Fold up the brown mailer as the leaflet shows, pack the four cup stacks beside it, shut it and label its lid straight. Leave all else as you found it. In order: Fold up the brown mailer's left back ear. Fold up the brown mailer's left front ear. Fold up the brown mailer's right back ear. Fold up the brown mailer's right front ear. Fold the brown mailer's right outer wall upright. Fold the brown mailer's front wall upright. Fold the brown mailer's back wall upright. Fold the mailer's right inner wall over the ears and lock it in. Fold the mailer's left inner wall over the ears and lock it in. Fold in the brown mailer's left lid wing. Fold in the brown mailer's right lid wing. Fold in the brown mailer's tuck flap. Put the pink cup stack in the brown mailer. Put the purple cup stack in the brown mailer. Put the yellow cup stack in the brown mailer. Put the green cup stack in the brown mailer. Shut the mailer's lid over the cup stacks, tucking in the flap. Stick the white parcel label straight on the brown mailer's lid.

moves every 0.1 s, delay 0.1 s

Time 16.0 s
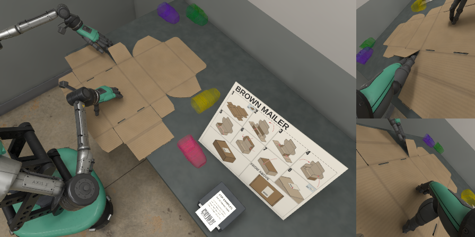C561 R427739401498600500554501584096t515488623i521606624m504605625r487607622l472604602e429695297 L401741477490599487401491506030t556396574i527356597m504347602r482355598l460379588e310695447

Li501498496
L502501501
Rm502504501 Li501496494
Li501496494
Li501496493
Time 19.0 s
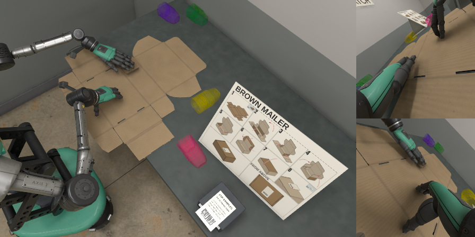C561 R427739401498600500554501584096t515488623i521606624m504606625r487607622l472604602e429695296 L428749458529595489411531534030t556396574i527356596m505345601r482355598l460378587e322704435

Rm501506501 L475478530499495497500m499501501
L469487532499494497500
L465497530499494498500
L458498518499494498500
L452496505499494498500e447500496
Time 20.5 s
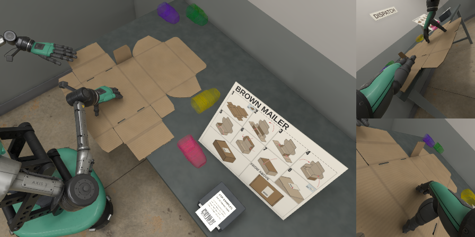C561 R427739401498600500554501584096t515488623i521606624m504606626r487607622l472604602e429695296 L363743456542591495410542512030t556396574i527356597m505347602r482355598l460378587e257700413

L464521480499498499500
L477532483499498499500
Rm501502501 L491543486499499499500
Rm501498502 L501549488
Rm501497502 L505534493
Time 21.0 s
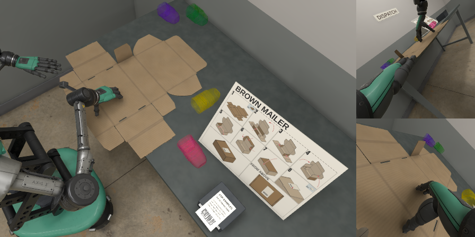C561 R427739401498600499554502584096t515488623i521606624m504614624r487607622l472604602e429695297 L346756446545589496411545508030t556396574i527356597m505347602r482355598l460378587e252700393

Rm500495502 L504514497500500500500
Rm500494502
Rm500493502
Rm500492502 L500500501
Rm500491502
Rm500490503 L500500501
Rm500489503 L499500501
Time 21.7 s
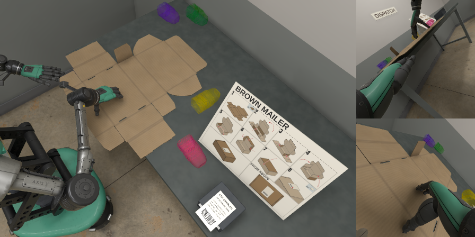C561 R427739401498600500554501584096t515488623i521606624m504612624r487607622l472604602e429695297 L348764444545589496411545508030t556396574i527356597m505347602r482355598l460378587e256703392

Rm500488503
Rm500487503
Rm500486503
Rm500485503
Rm500484503 L507498493
Rm500483503 L519495478
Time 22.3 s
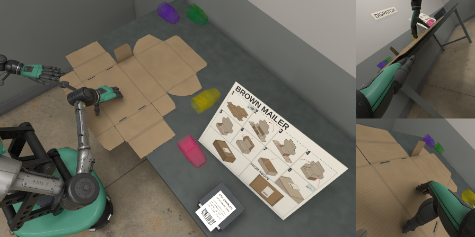C561 R427739402498600500553501585096t515488623i521606624m504611624r487607622l472604602e429695297 L347764445545589496411545508030t556396574i527356597m505347602r482355598l460378587e255703392

L523488473500501500500e495496495
Rm500482504 L515476485500503501500
Rm500482504 L506467497500505502500
Rm500481504 L505464501500507502500m500499499
Rm500481503 L508466498500508502500
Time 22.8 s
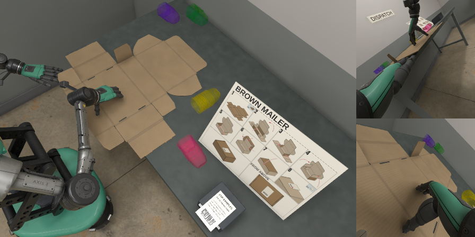C561 R427739402498600500553501585096t515488623i521606624m504610625r487607622l472604602e429696297 L354754437543590494411543512029t556396574i527357598m505347603r482355598l460378587e252700393

Rm500481503 L512468493501508502500l500498497
Rm500481502 L517472487501509503500i500498497
L521479482500509503500
Rm500487502 L524487479500509503500i501497496
Rm500488502 L526496477501509503500i501498498
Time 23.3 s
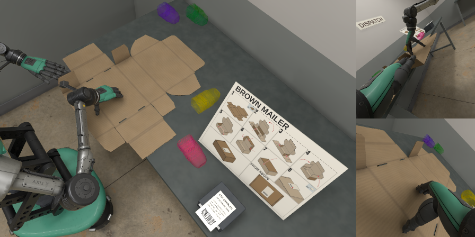C561 R427739402498600500553501585096t515488623i521606624m504603626r487607622l472604602e429695297 L362740430536592489412538527029t556396574i526358598m505346602r482355598l461379587e251696405

Rm501489502 L525506477501509503500
Rm501490502 L523515479501509503500i501499499
Rm501490502 L518519483501507503500
Rm501491502 L511519489501503502500i501500500
Rm501492502 L506518493i500501501m501500500
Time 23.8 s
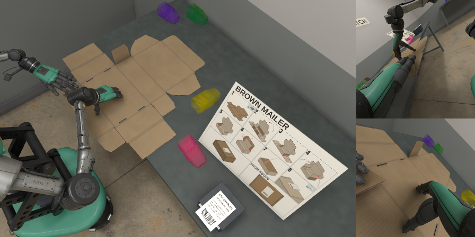C561 R427739402498600500553501584096t515488623i521606624m504603626r487607622l472604602e429695297 L372745419529595486414532540030t556396574i527355595m504346602r482355598l461379587e259700415

L504517495501500501500
Rm501493502 L504513496
Rm501493502 L503507498m501501501
Rm500494502 L501501500
L499498501
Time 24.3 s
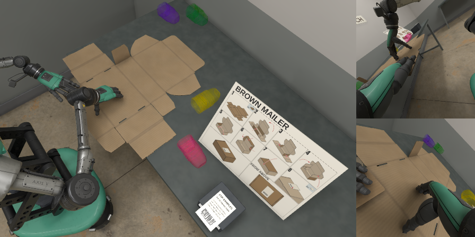C561 R427739401498600500554501584096t515488623i521606624m504603626r487607622l472604602e429695297 L374751417529595487414532540030t556396574i527357597m504346600r482355598l461379587e261703414

Rm501495502 L496489506500500500500m501502502
Rm501495502 L489474514499498498500
Rm501496502 L481468522498494497500m500501502
L472475528498490496500
Rm501497501 L467492533498488496500m499500500
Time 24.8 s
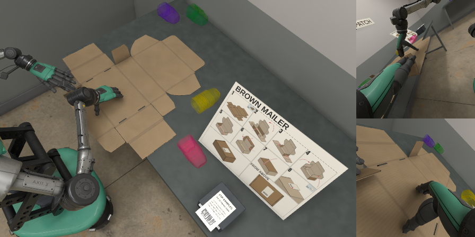C561 R427739401498600500554501584096t515488623i521606624m504604626r487607622l472604602e429695297 L368741424533594487413535535030t556396574i527357596m505347602r482355598l461379587e256698414

L466512534499488496500
Rm501498501 L473520528499491497500
L486513516500495498500m500499499
L496504506500498500500
Rm500498502
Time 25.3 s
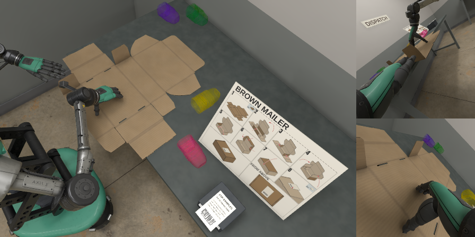C561 R427739401498600500554501584096t515488623i521606624m504605625r487607622l472604602e429695297 L356745436540591491411541521030t556396574i527357596m504347602r482355598l461378587e250696402

hold
Rm500499502
hold
L502501501
Rm501500502
hold
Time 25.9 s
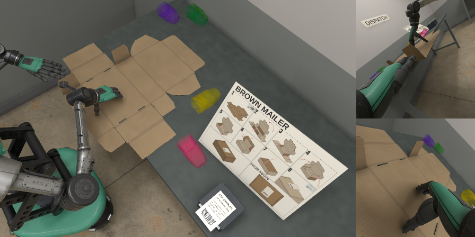C561 R427739401498600500554501584096t515488623i521606624m504605625r487607622l472604602e429695297 L356745436540591491411541520030t556396574i527357596m504346602r482355598l461378587e249695402

Rm501500501
hold
R500508498 L503498501
R500493498m501501501 L512484508500497501500
R503475497 L522469516500493502500
R514468494499498502500 L530462516501491504500e508498529
R524477486501495500500m500500499 L535465509501491505500e514500533
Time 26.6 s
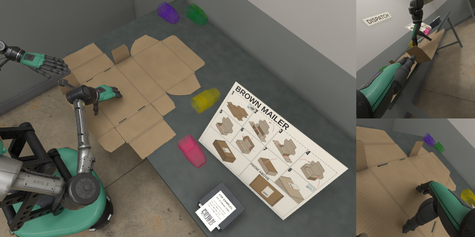C561 R427735400497600497554504584096t515488623i521606624m505606626r487607622l472604602e431694297 L360739439539592492409539516030t556396574i527357596m504346602r482355598l461378587e250695406

R533489478501494499500m499500499 L542473497500491506500e522506534
R539494475502493499500 L548481487500490508500e534516531
R542497474502493499500 L552485481500489509500e547527525
R543498474502493499500 L553486479500489509500e559532518
R542499474503493499500 L551489477500489509500e567532510
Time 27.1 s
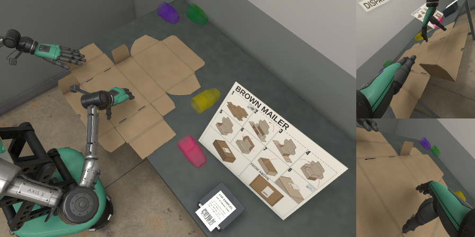C561 R444728390498600500544501590096t515488623i521606624m504606625r487607622l472604602e434685283 L382726438527596499404527500030t556396574i527357596m504346602r482355598l461378587e265701423

R542498474503493498500 L549493475500489509500e571528502
R541498474503493498500 L547500470499489509500
R542497474502493498500 L544505466499488509500
R542498474502493498500 L542510463498488509500
R540498476503494498500 L539511464498488509500
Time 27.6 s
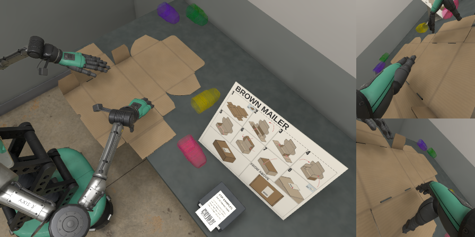C561 R466727376501600504532496595096t515488623i521606624m504606625r487607622l472604602e434676271 L406724424510599502403510479030t556396574i527357596m504346602r482355598l461378587e301714423

R526498484502496499500 L525508476499492506500
L510503490
hold
hold
hold
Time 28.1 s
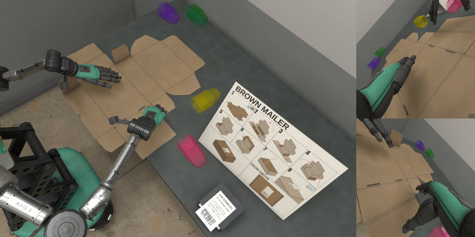C561 R477726370502600507526493596096t515488623i521606624m504606625r487607622l472604602e433673269 L417728414501600500406501467030t556396574i527357596m504346602r482355598l461378587e318716416

hold
L500499499
R500500500 L499499499
hold
L499500500
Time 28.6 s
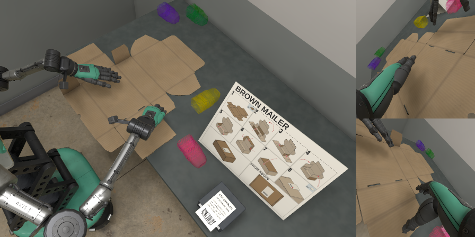C561 R477726370502600507526493596096t515488623i521606624m504606625r487607622l472604602e433673269 L417728414501600500406501467030t556396574i527357596m504346602r482355598l461378587e317716416

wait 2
Rt503502501i500502499
Rt530521502i501510496m500507499r500502499
Rt555551491i503526485m500518496r499512496l498503498
Rt556579471i505534477m500535486r497520491l494509493
Rt523590454i505529477m501535483r496533480l490515487
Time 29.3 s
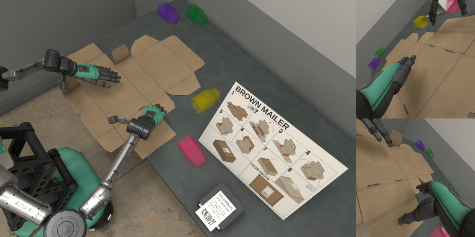C561 R477726370502600507526493596093t544506625i522614621m504614625r487610621l472605602e433673269 L416728414501600500406501467030t556396574i527357596m504346602r482355598l461378587e317716416

Rt488572458m501526483r496525482l490518483
Rt476541476i501506493m501514488l493512488
Rt487514491r499505494
Rt492505498i500501499l499503496
Lt502501501i499501502l500499499
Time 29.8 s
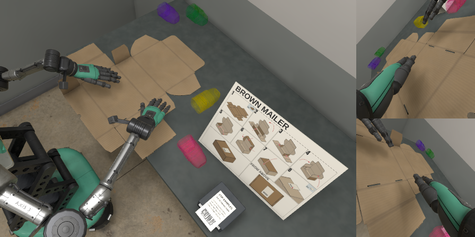C561 R477726370502600507526493596031t559602575i527643598m505652603r483640603l460622586e433673269 L416728414501600500406501467030t556396574i527357596m504346602r482355598l461378587e317716416

Lt517516510i498508510m500506506r500502501
Rt498501500 Lt522544528i496521520m500520516r501507507l501501502
Lt504573543i495530522m500530519r503521517l505507508
Lt463591542i496528517m500536516r504527519l509514513
Rt501500499 Lt442578525i498518509m500525509r504523514l510515513
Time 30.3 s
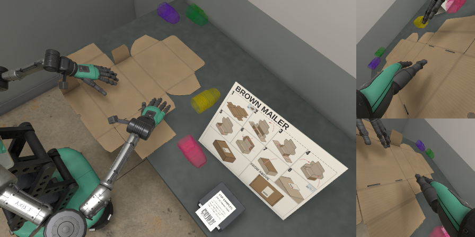C561 R477726370502600507526493596030t556604575i527644597m505653602r483642602l460623585e433673269 L416728414501600500406501467048t577433599i523376615m504364616r483363605l462380589e317716416

Lm500516504r502515507l506510508
Lt478522497m500508501r501512504
Rt499500500 Lt489508498l501502501
R510504497498498502500 L499505500
R529513491495495507500 L498515501
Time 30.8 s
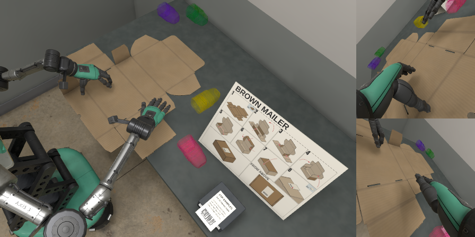C561 R477726370502600507526493596030t556604574i527644597m505653602r483642602l460623585e433673269 L416728414501600500406501467096t520511623i521395624m504393625r487392621l471397603e317716416

R543520487492493511500 L498523501
R546523486492492511500 L499523501
R535524490494493509500 L499519501
R516526495 L499515501501500500500
R503522499498499501500 L499511500502500499500
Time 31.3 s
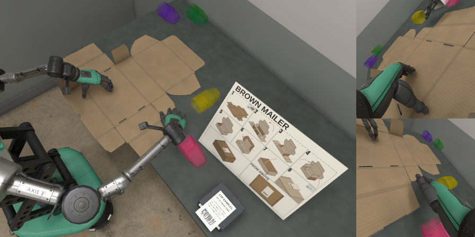C561 R495736364485599495515507599030t555604574i527644597m505653602r483642602l460623585e438678287 L416737414501600500405501467096t515512623i521395624m504393625r487393621l472399604e313717415

R499512499 L498506499504500496500
L498505498505500494500
R501500500500500499500 L498505499505500493500m499500501
R501500500 L498505499506500493500
L497505499506500493500
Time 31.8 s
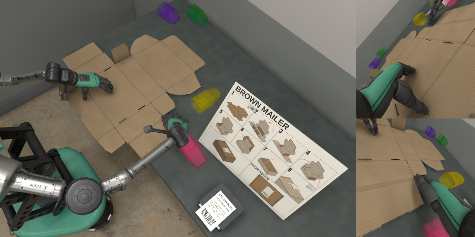C561 R495742363485599494514509599030t555604574i527644597m505653602r483642602l460623585e438680291 L416739414509599507406511468096t514513623i521395624m504394625r487393621l472399604e307718414

R497500503 L498506499505500494500
R492500510 L499506500503500496500t501499501
R488500516 Lt502499500m500501500
R486500519
R485500519i500497503e501500501
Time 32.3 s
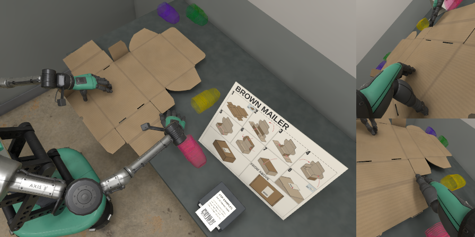C561 R492742367485599494514508599029t555604574i527644597m505653602r483642601l460623585e438681291 L416739414518597514408522469096t514512623i521395624m504394625r487393621l472399604e303718413

R484500519i502497503e501499502
R488499515i502498502 L499505500t503499501m501500501
R493499509i503501498
Ri503502497 L499505500499500502500m502501501
Ri502503496 L500505501496500505500t504499501
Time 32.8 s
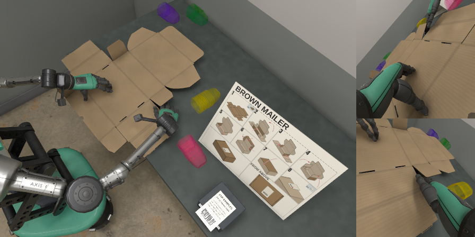C561 R486742374485599494514509599028t555604574i526640601m505653602r483642601l460623585e438681292 L416739414518597514408522469096t514513623i521395624m503393625r487393621l472399604e303718413

Ri502504495 L502505501494500507500
Ri501503496 L502504501493500508500
L501504501493500508500
Ri500501498 L501504500493500508500t503498501
Ri500502498 L501504500494500508500m501502500
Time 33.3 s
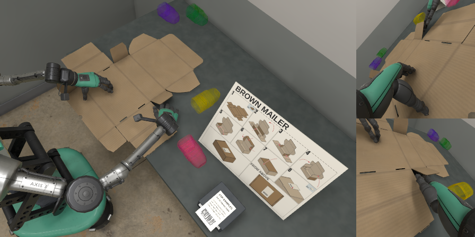C561 R486742374485599493514509599030t555604574i528644595m505653602r483642601l460623585e438681292 L416739414507600505406509467096t515513623i521395624m504393625r487393621l472399604e309718414

Ri499502497 L501504500494500509500
Ri499501500 L501505500494500508500
Ri499501499 L500506500t499500500
Lt498501500m501503502
Ri500499502
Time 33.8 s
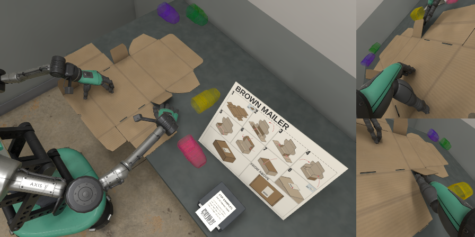C561 R486742374485599494514509599031t555604574i527646594m505653602r483642601l460623585e438681292 L416738415499600498406498467096t517511623i521395624m504393624r487393621l472399604e314717415

Ri500498503
hold
R501500501i501498502 Lm501503503
Ri501498501
hold
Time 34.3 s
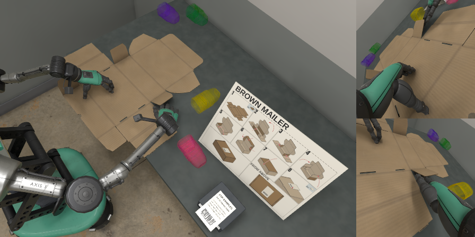C561 R486742374485599494514509599029t555604574i526644597m505653602r483642601l460623585e438681292 L416738415499600498406499467096t516512623i521395624m504393625r487393621l472398604e314717415

R501501501i501500499
Ri501500500
Ri500500501
R501500501
Ri500501499e497506502
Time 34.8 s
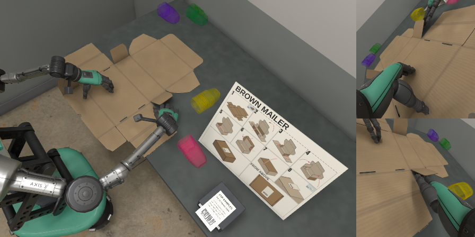C561 R486742374485599494514508599029t555604574i527642598m505653602r483642601l460623585e438681292 L416738415500600498406499467096t516512623i521395624m504394626r487393621l472398604e314717415

Ri500502498e494513504 Lm502502501
R500501501i500502497r500503496e492517506
Re491518507
Re490517508
Ri501501499e490516510
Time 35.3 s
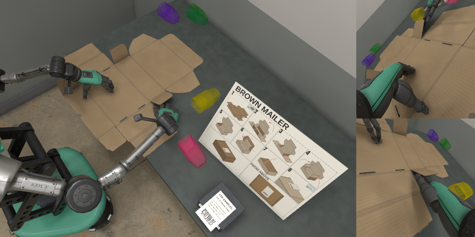C561 R486741375485599494514508599029t555604574i526643597m505653602r483642601l460623585e435687294 L416738415499600498406499467096t516512623i521395624m504394625r487393621l472398604e314717415

Ri501500500e490516511
Ri501500500 Lm501502501
Ri501500500e496506505
hold
hold
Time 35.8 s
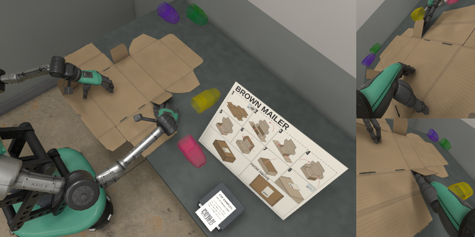C561 R486741374485599494514508599029t555604574i527643597m505653602r483642601l460623585e431694298 L416738415499600498406499467096t516512623i521395624m504393625r487393621l472398604e314717415

hold
R502504502507498497500
R504507504514495495500
R505509505517494493500
R506509506517494493500
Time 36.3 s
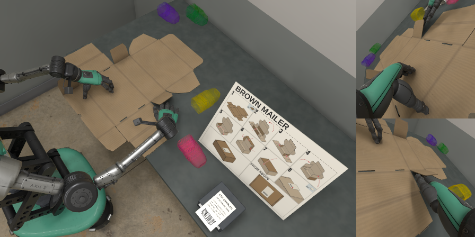C561 R487743375489599502511499599029t555604574i527644596m505653602r483642601l460623585e429696297 L416738415499600498406499467096t516512623i521395624m504393625r487393621l472398604e314717415

R506510505517494493500i500501500
R504508506516494494500
R498499512514494496500
R492490518512495498500i500499500
R487484523507495499500i501501499
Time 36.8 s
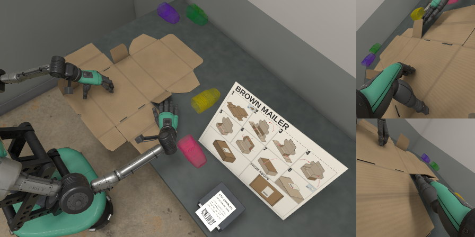C561 R489746380498595530498470595029t555604574i526643598m505653602r483642601l460623585e425701298 L416738415499600498406499467096t516512623i521395624m504394625r487393621l472398604e314717415

R484484524502495500500i501500499
R482490526499496500500i501503497
R480497527498496500500 Lm501503502
R480506527497496500500i501503497
R482513525497496500500i501500500
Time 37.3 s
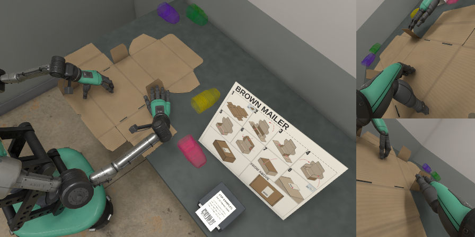C561 R480740393496594535490465593030t555604574i526644597m505653602r483642601l460623585e424702302 L416738415499600498406499467096t516512623i521395624m504393625r487393621l472398604e314717415

R486518520498497500500i501499501
R489520515499497500500
R492520510i500500499
R494518507499500499500i500500499
R497512504m500500499
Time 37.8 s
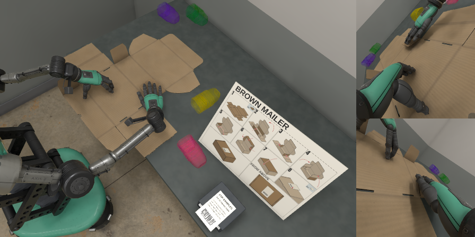C561 R473748402494595532486468594029t555604574i527643597m504653602r483642601l460623585e422703309 L416738415499600498406499467096t516512623i521395624m504394625r487393621l472398604e314717415

R499506502499500500500
Rr499502497
R501499500m500499501
R506488495500500500500r499503496
R513475487501501500500m500500501
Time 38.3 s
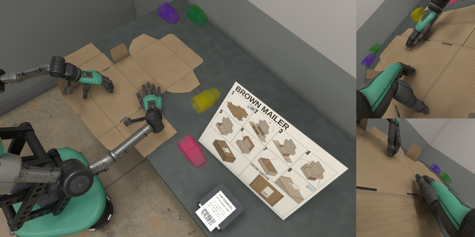C561 R472751403495595531486469594030t555604574i527643596m504653601r483642601l460623585e421703310 L416738415499600498406499467096t516512623i521395624m504393625r487393621l472398604e314717415

R520472477502503501500m500499502
R524478468503505501500m500500501r500503496
R525489462503506501500
R520497459503506500500
R507498455502506500500e492503460
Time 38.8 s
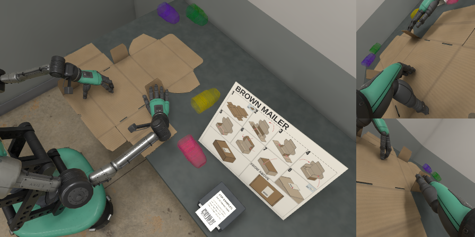C561 R482740390497594535492465593030t555604574i527643596m504653602r483643601l460623585e423702300 L416738415499600498406499467096t516512623i521395624m504394625r487393621l472398604e314717415

R494495451501506500500
R482498451501505501500
R475503453502504501500
R470508455502503501500
R469510456501503500500
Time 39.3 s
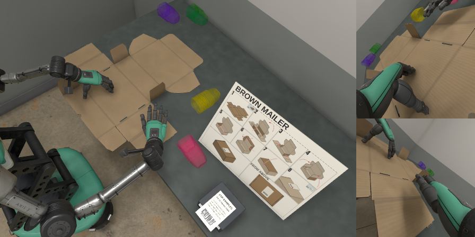C561 R477739366501592539501461592030t555604574i527643596m504653602r483643601l460623585e413704276 L416738415499600498406499467096t516512623i521395624m504394625r487393621l472398604e314717415

R468511457501504500500
R468510457501504501500
R468511456501503501500
R468511456502503501500
R468511456502504501500
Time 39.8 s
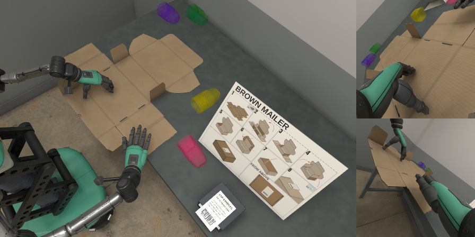C561 R460743343503591541506459591030t555604574i527643596m504653602r483643601l460623585e391703256 L416738415499600498406499467096t516512623i521395624m504394625r487393621l472398604e314717415

R469513459501504501500
R474522469501503500500
R479533482 Lm502503501
R485544496501500501500
R489547505501500501500
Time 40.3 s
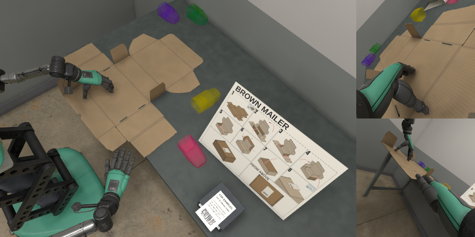C561 R445752326506590544511456589030t555604574i527643596m504653602r483643601l460623585e369702252 L416738415499600498406499467096t516512623i521395624m504393625r487393621l472398604e314717415

R494532506
hold
Lm501503502
R501500500
R499500503
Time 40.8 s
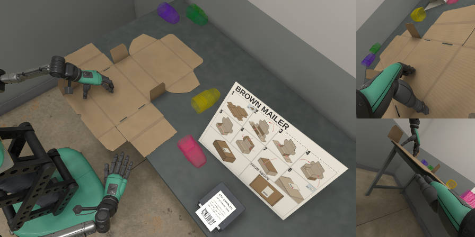C561 R442765327506589545511455588030t555604574i527643596m504653602r483643601l460623585e367706256 L416738415499600498406499467096t516512623i521395624m504393625r487393621l472398604e314717415

R488497517
R477492529
R483480524499498500500
R495470510499496500500e505489487
R502465504498494500500
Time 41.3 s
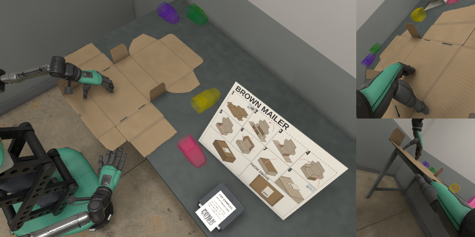C561 R436761335505590544510455589030t555604574i527643596m504653602r483643601l460623585e363705256 L416738415499600498406499467096t516512623i521395624m504393625r487393621l472398604e314717415

R501466506498493501500
R497467511497492501500
R493470517497491500500
R488476522497490500500
R486483526497490500500i501502498
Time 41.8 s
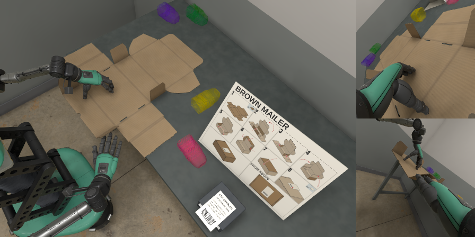C561 R434744340499592540499460592029t555604574i526642598m504653602r483643601l460623585e372699249 L416738415499600498406499467096t516512623i521395624m504394625r487393621l472398604e314717415

R484493529497491500500
R483501530497491500500
R483511528497491500500i501501500
R486518524497492499500i501501500
R490520517m500501499
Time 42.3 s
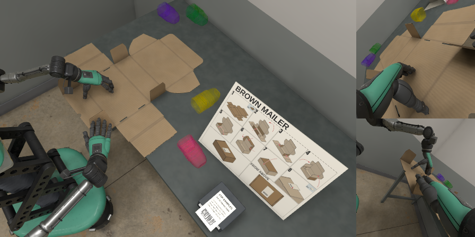C561 R425742353493594533483466593030t555604574i526644596m504653602r483643601l460623585e383701251 L416738415499600498406499467096t516512623i521395624m504394625r487393621l472398604e314717415

R494519510499499500500m501501499
R495518506499500500500i500499500m501501498
R496515505m501501498
R498509503499500500500m501501499
Ri500501498m500499501r500502497
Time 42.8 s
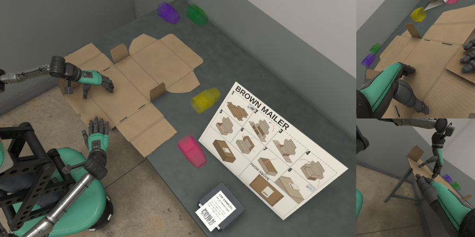C561 R421752359493595531479468593030t555604574i527642599m504654600r483643600l460623585e384704256 L416738415499600498406499467096t516512623i521395624m504394625r487393621l472398604e314717415

R501500500i500502497
R503495498i500502496r500502497
R509480490501501500500i500503496m500499501r500502496
R516468481503504501500i500502497
R521471470504508501500i500503496
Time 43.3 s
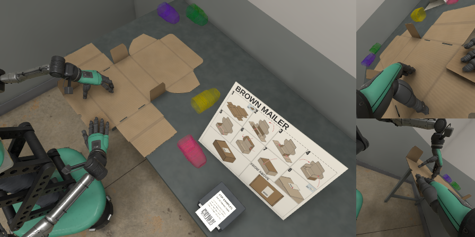C561 R422749357493595532480468593029t555604574i527642599m505653602r483642601l460623585e384703254 L416738415499600498406499467096t516512623i521395624m504394625r487393621l472398604e314717415

R524484462504511501500i500504495r500503497
R526504459504512501500i500503496
R526519462504511501500i500503496r500500499
R517517476502507500500r500501499
R507508491i501502498
